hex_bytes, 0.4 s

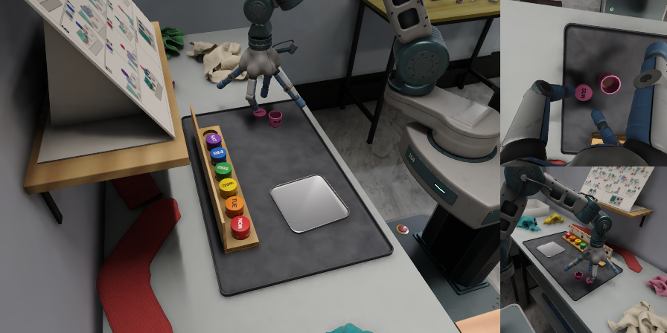R 21 585 901, 0 100 0, -40 0 -92, 47, tips 0 -33 157, 124 0 138, 0 33 158, -124 0 138. Base. Camera 650, -1 69 73, 100 1 0

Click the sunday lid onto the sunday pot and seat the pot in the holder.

8017FE97F800800800B52800800800800800800800800800800800800800800800
